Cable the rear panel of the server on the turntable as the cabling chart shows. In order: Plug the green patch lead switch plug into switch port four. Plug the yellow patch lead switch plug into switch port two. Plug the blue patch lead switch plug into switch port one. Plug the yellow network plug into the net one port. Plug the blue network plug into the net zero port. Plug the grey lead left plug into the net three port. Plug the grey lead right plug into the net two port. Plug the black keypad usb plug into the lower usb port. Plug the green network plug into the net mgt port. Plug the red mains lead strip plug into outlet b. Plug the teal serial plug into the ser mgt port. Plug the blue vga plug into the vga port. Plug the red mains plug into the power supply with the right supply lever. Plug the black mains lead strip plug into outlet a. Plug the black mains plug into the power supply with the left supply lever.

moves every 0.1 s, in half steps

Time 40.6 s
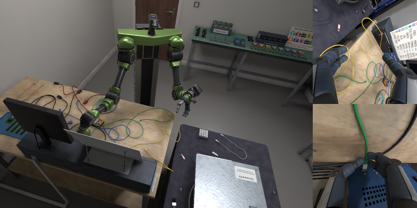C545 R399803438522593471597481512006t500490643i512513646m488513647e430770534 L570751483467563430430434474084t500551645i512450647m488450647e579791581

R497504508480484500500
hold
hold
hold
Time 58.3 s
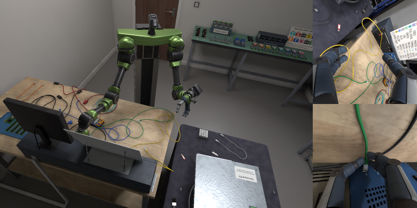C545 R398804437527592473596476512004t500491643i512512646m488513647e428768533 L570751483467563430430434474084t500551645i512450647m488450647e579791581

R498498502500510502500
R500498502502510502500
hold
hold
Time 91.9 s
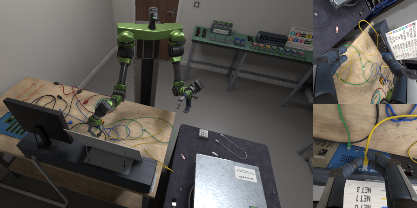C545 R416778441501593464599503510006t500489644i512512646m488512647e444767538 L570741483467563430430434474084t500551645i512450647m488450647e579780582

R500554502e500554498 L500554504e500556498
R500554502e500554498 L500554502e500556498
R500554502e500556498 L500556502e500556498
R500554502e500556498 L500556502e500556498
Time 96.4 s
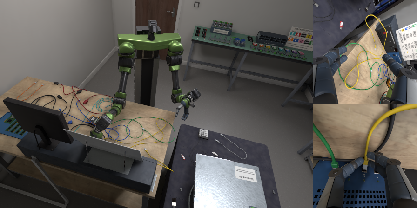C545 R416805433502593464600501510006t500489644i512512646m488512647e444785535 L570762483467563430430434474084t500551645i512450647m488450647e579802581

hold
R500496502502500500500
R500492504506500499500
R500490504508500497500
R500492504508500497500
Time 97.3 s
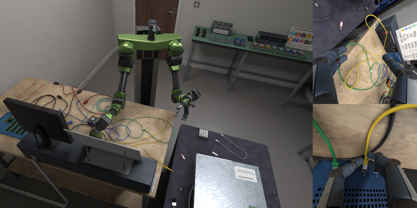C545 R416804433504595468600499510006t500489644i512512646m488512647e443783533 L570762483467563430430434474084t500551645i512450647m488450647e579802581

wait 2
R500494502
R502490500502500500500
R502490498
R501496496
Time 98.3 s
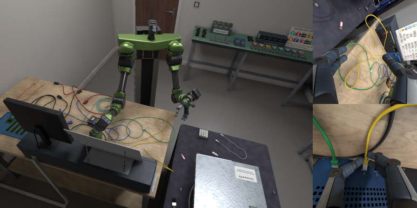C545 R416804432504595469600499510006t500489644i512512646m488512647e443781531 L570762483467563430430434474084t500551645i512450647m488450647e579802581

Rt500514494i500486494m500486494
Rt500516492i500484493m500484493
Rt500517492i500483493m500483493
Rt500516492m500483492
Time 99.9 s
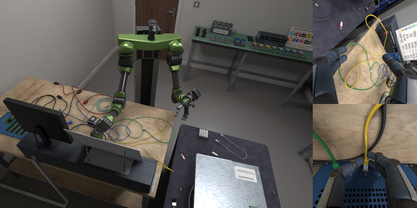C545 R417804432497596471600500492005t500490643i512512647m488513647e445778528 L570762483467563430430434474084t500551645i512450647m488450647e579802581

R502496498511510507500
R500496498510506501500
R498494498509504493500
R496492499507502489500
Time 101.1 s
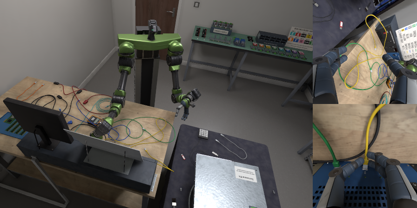C545 R417803431499599486600500490005t500490643i512512647m488513647e444767521 L570762483467563430430434474084t500551645i512450647m488450647e579802581

hold
hold
R500496498
hold
hold
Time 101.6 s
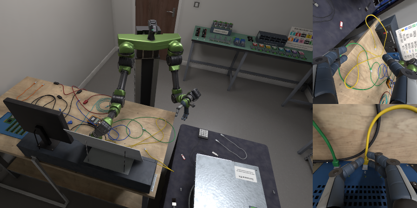C545 R417803431500599487600499491005t500490643i512512647m488513647e444766520 L570762483467563430430434474084t500551645i512450647m488450647e579802581

R500498502500500500500
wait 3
R500498502
hold
hold
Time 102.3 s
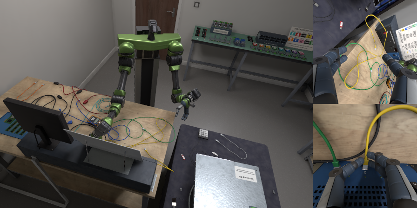C545 R417803431500599487600499491005t500490643i512512647m488513647e444766520 L570762483467563430430434474084t500551645i512450647m488450647e579802581

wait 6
Rt500514493i500485493m500484493
Rt500506497i500492496m500492496
Rt500495501i500502499m500502499
Rt500491502i500506500m500506500
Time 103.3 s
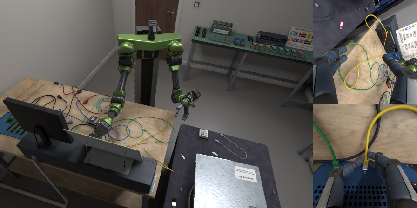C545 R417803431500599487600499491008t500488643i512513646m488513647e444766521 L570762483467563430430434474084t500551645i512450647m488450647e579802581

Rt500491503i500506500m500506500
Rt500493502i500506500
R500498504t500498501i500502500m500502500
hold
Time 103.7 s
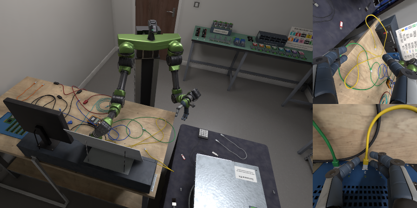C545 R417803431500599487600499491022t500480646i512519646m488519647e444766521 L570762483467563430430434474084t500551645i512450647m488450647e579802581

Ri500499500
hold
R500498504498496502500
R501496508497486504500
R503496512495476509500
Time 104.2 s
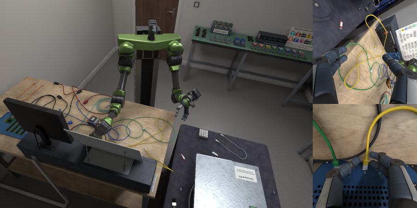C545 R417803431499599486600500493021t500480646i512519646m488519647e444768521 L570762483467563430430434474084t500551645i512450647m488450647e579802581

R504496518493466511500
R504498520492458513500
R505498522492456513500
R504500520492454513500
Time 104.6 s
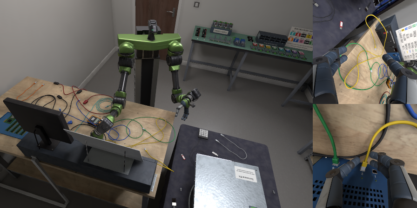C545 R417802433497598482599506514021t500480646i512519646m488519647e445777527 L570762483467563430430434474084t500551645i512450647m488450647e579802581

R504500518494454513500
R502500516494458513500
R501498512493464511500
R499498510495474509500
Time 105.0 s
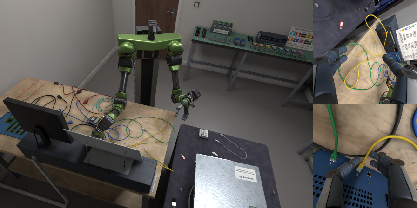C545 R418803435495597478592513536021t500480646i512519646m488519647e446784534 L570762483467563430430434474084t500551645i512450647m488450647e579802581

hold
hold
hold
hold
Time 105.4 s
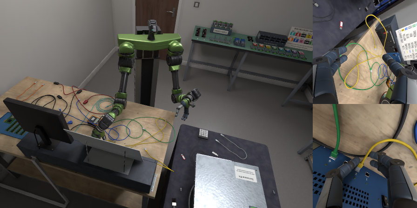C545 R418803436494597476590516541021t500480646i512519646m488519647e446786535 L570762483467563430430434474084t500551645i512450647m488450647e579802581

Rt500507499i500509500m500493500
Rt500512499m500482495
Rt500512499
Rt500514498
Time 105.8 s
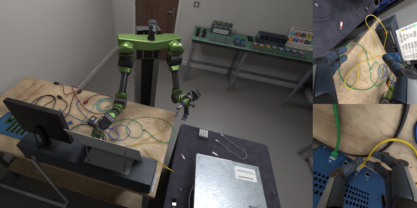C545 R418803436494597476590516541010t500489646i512526647m488507644e446786535 L570762483467563430430434474084t500551645i512450647m488450647e579802581

Rt500515497m500489495
Rt500513496m500486493
Rt500504498m500486493
Rt500498499m500492496
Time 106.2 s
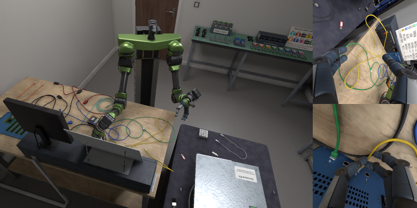C545 R418803436494597476590516542002t500497645i512528647m488505643e446786535 L570762483467563430430434474084t500551645i512450647m488450647e579802581

Rt500496499
R500498500t500497500m500489495
Rt500497500m500487493
Rt500496501m500485492
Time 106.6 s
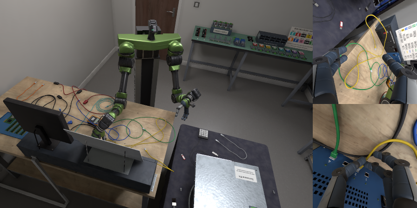C545 R418803436494597476590516542005t500494644i512528646m488503643e446786535 L570762483467563430430434474084t500551645i512450647m488450647e579802581

Rt500496501m500484490
Rt500496502m500484490
Rt500498502m500484489
R497498494
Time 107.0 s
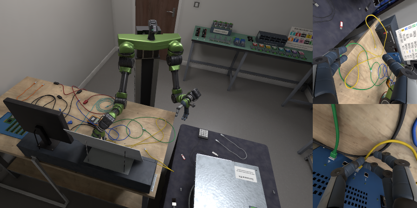C545 R418803436494597477589516542006t500491645i512528646m488500642e446786535 L570762483467563430430434474084t500551645i512450647m488450647e579802581

R495498489
R494498485
R494500481498500500500t500501499m500501500
R491500479t500501499 L498500498
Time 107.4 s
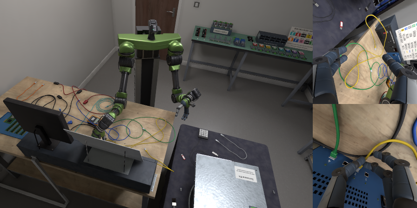C545 R418802436494597477590515542005t500493645i512528646m488502642e446785535 L570762484467563430430434474084t500551645i512450647m488450647e579802581

R493500477m500498500
R493500477t500496501m500493499
Rt500492503m500487497
Rt500488504m500485496
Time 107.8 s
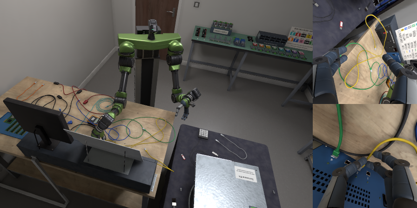C545 R417802435494597477589515542005t500496643i512528646m488507644e445784534 L570762484467563430430434474084t500551645i512450647m488450647e579801581

R498506480
hold
Rt500505499m500490494
Rt500510498m500489492
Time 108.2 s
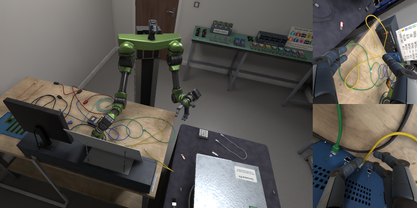C545 R417801433494597476589516542011t500488645i512528646m488506645e445783533 L571762483467563430430434473084t500551645i512450647m488450647e579801581

Rt500514497m500487492
R498508498t500514497m500483490
R500510498t500514496m500480489
R500510496
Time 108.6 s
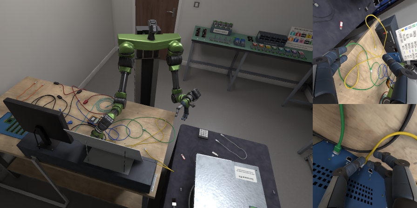C545 R417801432493597475589517541008t500493646i512528646m488510646e445783533 L570762483467563430430434474084t500551645i512450647m488450647e579802581

R499510494
hold
hold
hold
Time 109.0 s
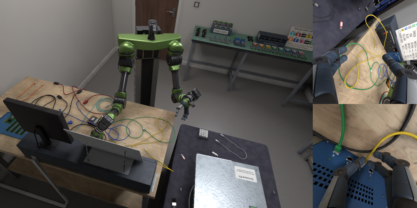C545 R416801432493597476590516541008t500494646i512528646m488511646e445783532 L570762483467563430430434474084t500551645i512450647m488450647e579802581

R501512494
R501512492
R501512490
R501512488
hold
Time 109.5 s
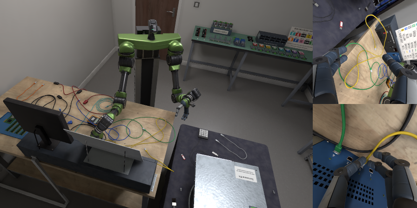C545 R416801432494597476590516541007t500495646i512528646m488512646e445782532 L570762484467563430430434474084t500551645i512450647m488450647e579802581

hold
R501512490
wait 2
R503512494
R504512500
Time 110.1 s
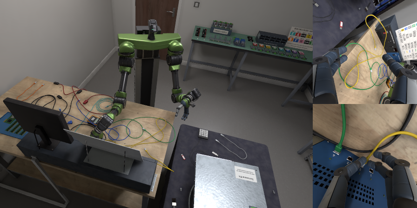C545 R416801432494597477590516541007t500495646i512528646m488512646e445782531 L570762483467563430430434474084t500551645i512450647m488450647e579801581

R504512501
R504512503
R505512505
R507512505
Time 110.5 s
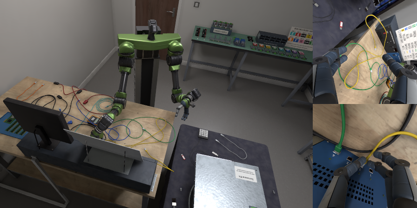C545 R416801432493597475590517541008t500495646i512528646m488511646e445783532 L570762483467563430430434474084t500551645i512450647m488450647e579802581

hold
hold
hold
R505512505
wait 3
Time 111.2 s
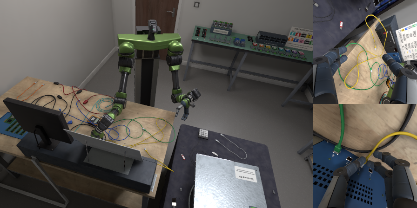C545 R417801432493597475590517541008t500494646i512528646m488510646e445784533 L570762483467563430430434474084t500551645i512450647m488450647e579802581

R501512506
hold
R499510506
R501508506
R505508505
R506510503
R508512503
R506514503
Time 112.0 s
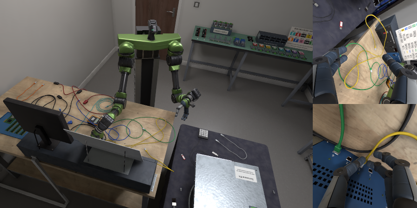C545 R417801432493597475590517541008t500493646i512528646m488510646e445784533 L570762483467563430430434474084t500551645i512450647m488450647e579802581

R502514504
R500514504
hold
R500512504
R500512502
R502512502
hold
R502512500
hold
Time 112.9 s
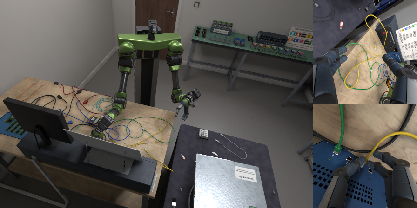C545 R417801432493597475590517541008t500494646i512528646m488510646e445783533 L570762483467563430430434474084t500551645i512450647m488450647e579802581

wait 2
R502512498
R500512496
hold
R499512494
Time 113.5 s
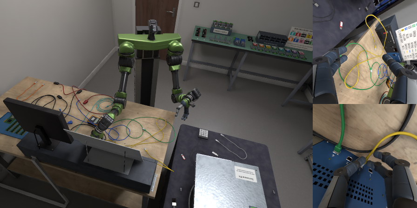C545 R417801432493597476590516541008t500494646i512528646m488510646e445783532 L570762483467563430430434474084t500551645i512450647m488450647e579802581

hold
hold
hold
R501512492
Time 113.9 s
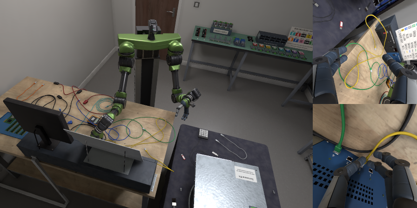C545 R416801432494597476590516541008t500494646i512528646m488511646e445783532 L570762483467563430430434474084t500551645i512450647m488450647e579802581

R501512490
R501512488
hold
R501512488
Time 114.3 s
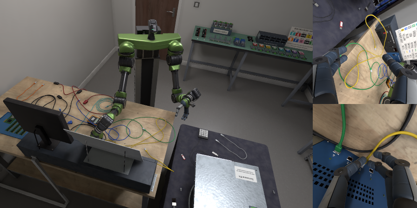C545 R416801432494597476590516541007t500495646i512528646m488512646e445782532 L570762484467563430430434474084t500551645i512450647m488450647e579802581

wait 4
R501512488
hold
R500512486
hold
hold
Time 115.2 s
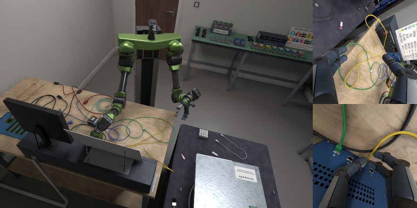C545 R416801432494597477590516542007t500496646i512528646m488513646e445781531 L570762484467563430430434474084t500551645i512450647m488450647e579801581

hold
R503512492
R504512498
R506512501
R507512505
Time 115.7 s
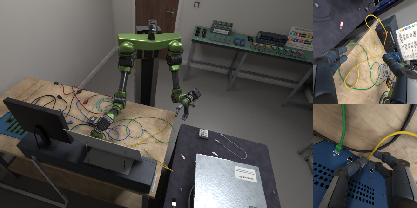C545 R416801432494597476590516541007t500496646i512528646m488512646e445782532 L570762483467563430430434474084t500551645i512450647m488450647e579801581

R507512505
R507512505
hold
hold
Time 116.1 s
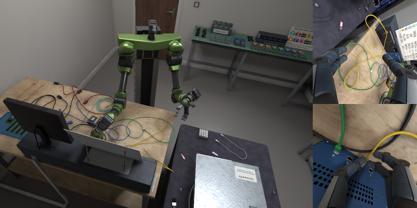C545 R416801432493597475590517541008t500494646i512528646m488511646e445783532 L570762483467563430430434474084t500551645i512450647m488450647e579802581

R504512503
hold
hold
R505512505
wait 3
R501512506
hold
R499510506
R501510506
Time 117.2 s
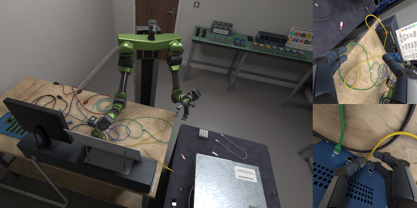C545 R417801432493597475590517541008t500494646i512528646m488510646e445784533 L570762483467563430430434474084t500551645i512450647m488450647e579802581

R505510505
R506510503
R506512503
R506514503
R502516504
R500514504
hold
R500512504
hold
R502512502
hold
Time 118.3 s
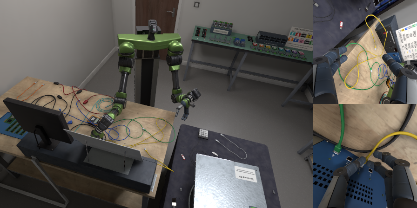C545 R417801432493597475590517541008t500494646i512528646m488510646e445783533 L570762483467563430430434474084t500551645i512450647m488450647e579802581

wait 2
R502512500
R501512496
hold
R499512494
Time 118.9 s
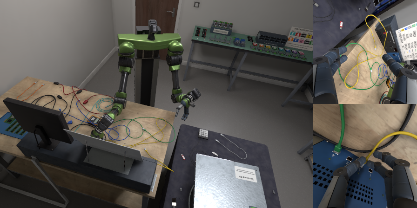C545 R417801432493597476590517541008t500494646i512528646m488510646e445783532 L570762483467563430430434474084t500551645i512450647m488450647e579802581

hold
hold
hold
R501512494
R501512490
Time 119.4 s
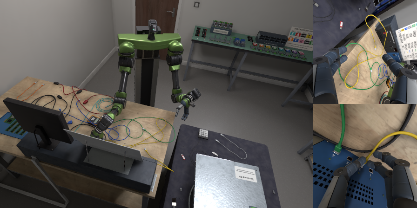C545 R416801432494597476590516541008t500494646i512528646m488511646e445782532 L570762483467563430430434474084t500551645i512450647m488450647e579802581

hold
R501512488
hold
hold
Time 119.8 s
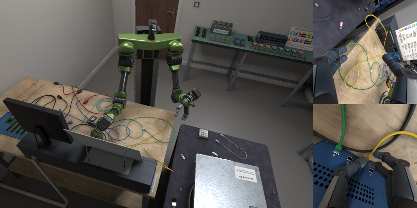C545 R416801432494597477590516541007t500495646i512528646m488512646e445782531 L570762484467563430430434474084t500551645i512450647m488450647e579802581

hold
R501512488
hold
R500512486
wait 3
R503512492
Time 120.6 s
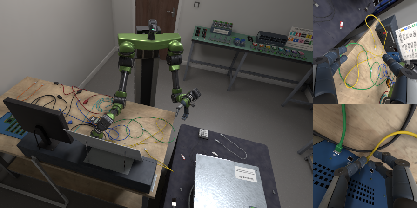C545 R416801432494597477590516541007t500496646i512528646m488513646e445781531 L570762484467563430430434474084t500551645i512450647m488450647e579801581

R503512496
R504512500
R506512503
R506512503
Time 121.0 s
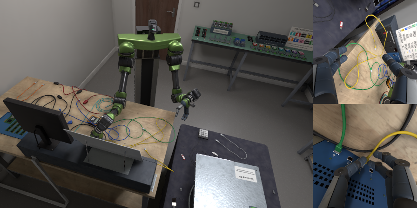C545 R416801432494597476590516541007t500495646i512528646m488512646e445782532 L570762483467563430430434474084t500551645i512450647m488450647e579801581

R507512505
hold
hold
hold
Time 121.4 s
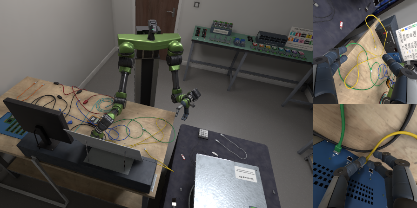C545 R416801432493597475590517541008t500494646i512528646m488511646e445783532 L570762483467563430430434474084t500551645i512450647m488450647e579802581

Rt500490500m500499498
Rt500484500m500511500
Rt500485499m500512499
Rt500482500m500514501
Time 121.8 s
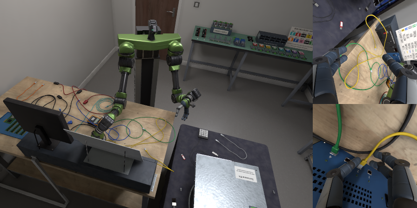C545 R417803432494597476589516542026t500480645i512528646m488519645e445784533 L570762483467563430430434473084t500551645i512450647m488450647e579802581

Rt500495501m500503501
Rt500504501m500497501
Rt500514501m500494501
Rt500509499
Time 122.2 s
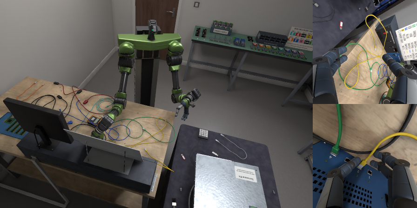C545 R417803432494597476589516542022t500484647i512528646m488518646e445784533 L570762483467563430430434474084t500551645i512450647m488450647e579802581

Rt500503499
Rt500498499
Rt500496499
Rt500498500
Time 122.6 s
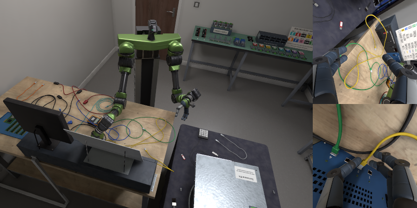C545 R417803432494597476589516542023t500482645i512528646m488517646e445784533 L570762483467563430430434474084t500551645i512450647m488450647e579802581

hold
hold
R500500500494510499500
R500502498490520497500
R500504498485528496500
